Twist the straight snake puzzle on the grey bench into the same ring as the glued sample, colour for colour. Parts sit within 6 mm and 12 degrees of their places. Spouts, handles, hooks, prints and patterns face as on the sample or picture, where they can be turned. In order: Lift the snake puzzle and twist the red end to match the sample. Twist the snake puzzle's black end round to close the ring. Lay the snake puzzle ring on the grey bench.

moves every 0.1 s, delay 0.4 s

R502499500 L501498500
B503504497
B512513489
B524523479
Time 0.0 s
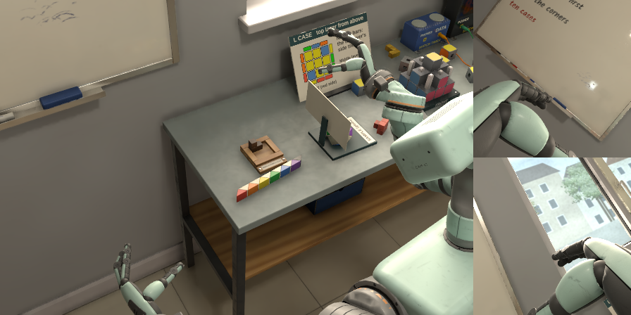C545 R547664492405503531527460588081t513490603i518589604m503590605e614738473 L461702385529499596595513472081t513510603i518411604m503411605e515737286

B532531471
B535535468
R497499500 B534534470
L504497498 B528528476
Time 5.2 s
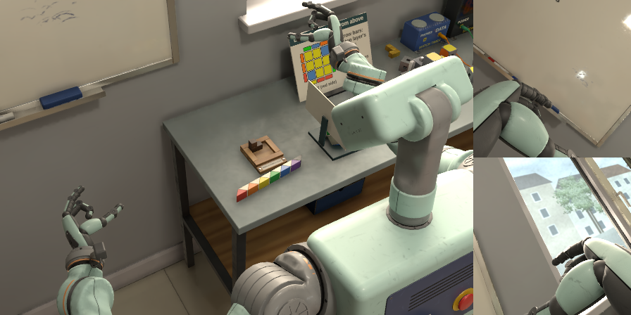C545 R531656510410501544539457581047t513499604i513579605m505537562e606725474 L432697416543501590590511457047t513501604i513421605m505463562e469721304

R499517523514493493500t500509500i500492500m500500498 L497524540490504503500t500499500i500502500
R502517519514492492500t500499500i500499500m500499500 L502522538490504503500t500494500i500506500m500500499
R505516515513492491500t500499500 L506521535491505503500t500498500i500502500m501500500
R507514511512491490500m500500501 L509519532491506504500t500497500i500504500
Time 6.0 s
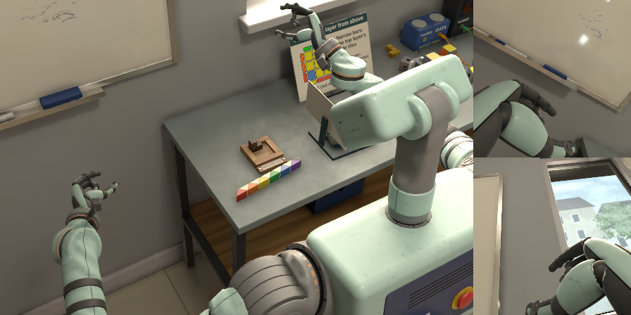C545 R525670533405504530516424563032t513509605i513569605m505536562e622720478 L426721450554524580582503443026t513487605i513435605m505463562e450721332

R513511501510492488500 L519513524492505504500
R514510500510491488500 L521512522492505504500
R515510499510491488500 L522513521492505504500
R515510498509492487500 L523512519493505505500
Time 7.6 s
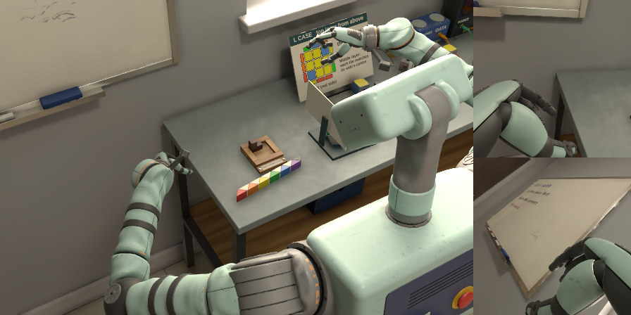C545 R551694532430571504429430499032t513509605i513570605m505537563e647693481 L467748487558571541564492423027t513488605i513434605m506463562e450723377

R515505495506494484500 L530508505496502506500
R514504494506494483500 L531508503496502506500
R515504494506494483500 L531508502497502506500
R515504495506495483500 L531507501498501507500
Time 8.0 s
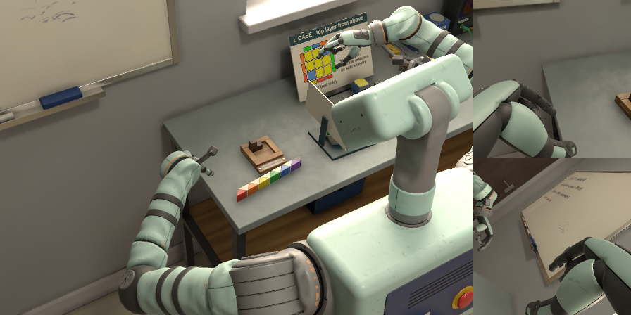C545 R558698531448585506415449485032t513509605i513570605m505537563e649684481 L480753491552579533562493422027t513488605i513434605m506463562e456726385

R515504495505495483500 L531507500498501507500
R514504495505495483500 L532507499498501506500
R514504495505496483500 L532507498498501506500
R513502496505497486500 L528505498499501506500
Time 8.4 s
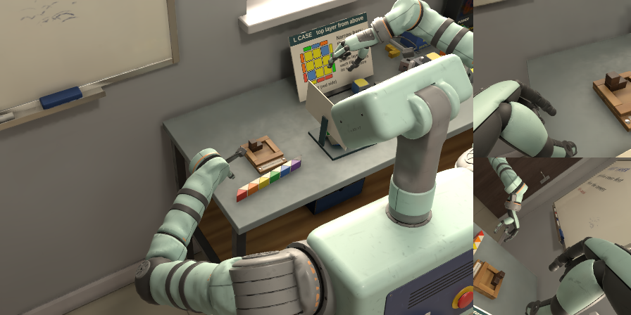C545 R566701529471595511407474474032t513509605i513570605m505537563e649676481 L494758492544585528561495421027t513488605i513434605m506463562e462729391

R510501496504497489500 L522503497500501505500
R506500497502499493500 L513501497
R502498498501500497500 L504499498
hold
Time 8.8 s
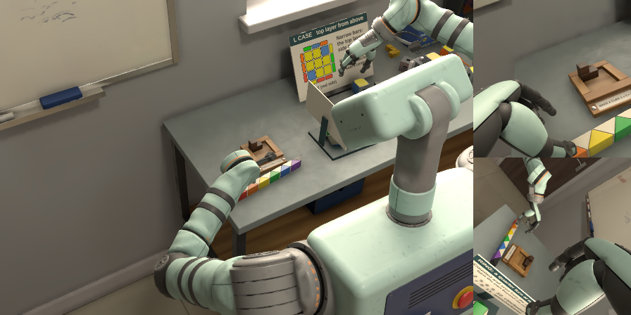C545 R573704528493598517406499467032t513509605i513570605m505537563e649671481 L507761492536590525560499420027t513488605i513434605m506463562e471733396

R499498499
hold
hold
R499498498
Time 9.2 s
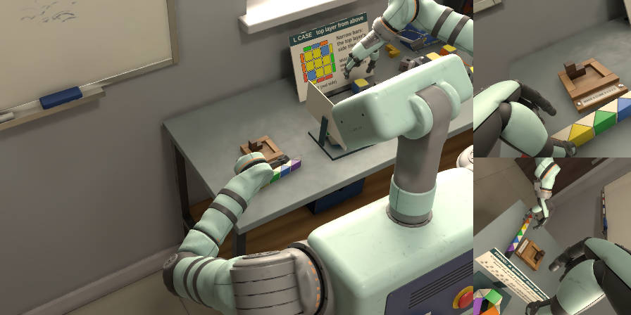C545 R575704528499598519406506466032t513509605i513570605m505537563e649670481 L511762491534591525559500420027t513488605i513434605m506463562e473734397

R499497497 L499497498
R499497497
hold
hold
R500498498 L497492494
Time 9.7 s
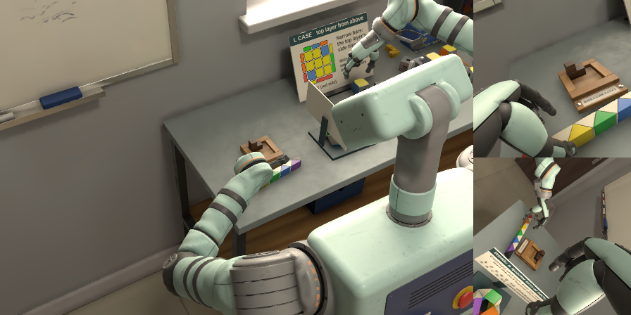C545 R575704528499598519406506466032t513509605i513570605m505537563e648670481 L511762491534591525559500420027t513488605i513434605m506463562e472734397

L494486490
L495489492
hold
hold
L500499500500501500500
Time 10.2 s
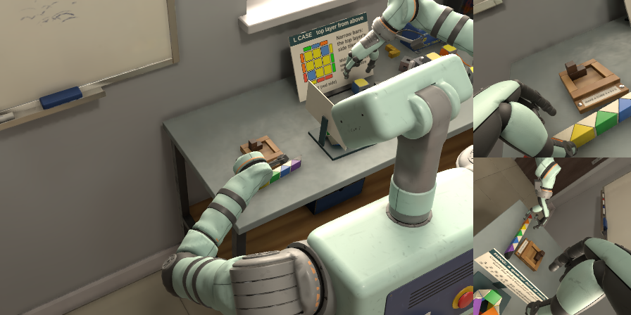C545 R575704528499598519406506466032t513509605i513570605m505537563e649669480 L510760490534591525559500420027t513488605i513434605m506463562e471733395

hold
hold
L503507501t500497500i500503500
L506517504500499500500t500495500i500505500
